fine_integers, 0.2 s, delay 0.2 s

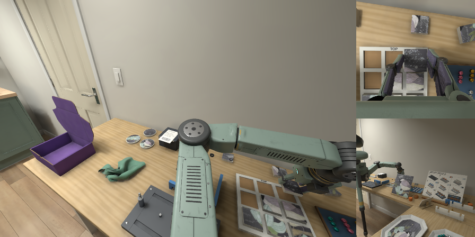R 714 -197 80, 43 6 -90, 15 -99 1, 55. Base. Camera 237 42 526, 78 41 -47, 46 -89 0
71431,-19708,7971,-30313,-2261,-6936,5500,0,0,0

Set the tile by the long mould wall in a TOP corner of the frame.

71451,-19694,5749,-30277,-2057,-6820,4628,5,0,0
